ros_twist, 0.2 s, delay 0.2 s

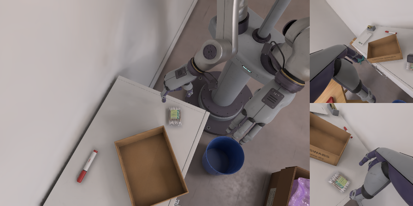R 555 29 149, 2 8 -100, 86 -51 -2, 48, tips 17 3 137, 27 99 139, 6 36 98, -11 30 88. L 509 260 336, 0 0 -100, -99 -16 0, 106, tips 17 12 136, 28 -115 137, 6 -116 138, -18 -116 134. Camera 844 284 980, -23 -31 -92, -79 62 -1

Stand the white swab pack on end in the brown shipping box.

right_twist: {linear: {x: 0.038, y: 0.060, z: -0.137}, angular: {x: 0.10, y: -0.12, z: -0.21}}
right_gripper: {position: 0.048}
right_thumb: {thumb_x: 0.000, thumb_y: 0.000, thumb_z: 0.000}
right_index: {index_x: 0.000, index_y: 0.000, index_z: 0.000}
right_middle: {middle_x: 0.000, middle_y: 0.000, middle_z: 0.000}
right_ring: {ring_x: 0.000, ring_y: 0.000, ring_z: 0.000}
left_twist: {linear: {x: 0.000, y: 0.000, z: 0.000}, angular: {x: 0.00, y: 0.00, z: 0.00}}
left_gripper: {position: 0.106}
left_thumb: {thumb_x: 0.000, thumb_y: 0.000, thumb_z: 0.000}
left_index: {index_x: 0.000, index_y: 0.000, index_z: 0.000}
left_middle: {middle_x: 0.000, middle_y: 0.000, middle_z: 0.000}
left_ring: {ring_x: 0.000, ring_y: 0.000, ring_z: 0.000}
